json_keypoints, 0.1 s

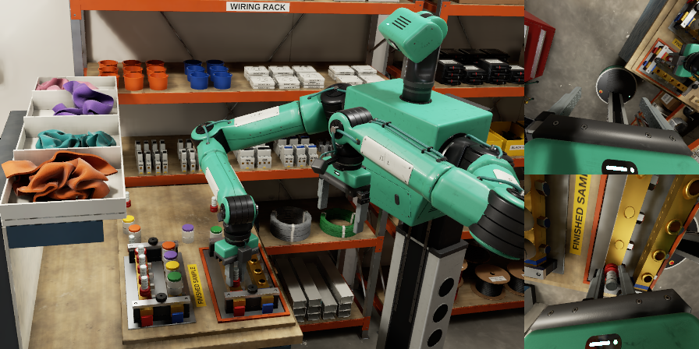R 491 -126 91, 0 1 -100, -100 -9 0, 26. L 400 141 395, 0 0 -100, 0 -100 0, 110. Base. Camera 1224 999 1039, -52 -74 -43, -83 55 6
{"right": {"points": [490.5, -127.0, 210.8, 513.4, -124.3, 90.9, 467.9, -128.4, 90.8]}, "left": {"points": [400.2, 141.3, 514.9, 399.9, 76.3, 394.9, 399.9, 206.3, 394.9]}, "base": [0.0, 0.0, 0.000]}

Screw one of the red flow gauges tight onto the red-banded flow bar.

{"right": {"points": [490.6, -126.6, 211.1, 500.7, -125.4, 91.1, 480.7, -126.4, 91.1]}, "left": {"points": [400.1, 141.3, 515.1, 400.0, 76.3, 395.1, 399.9, 206.3, 395.1]}}
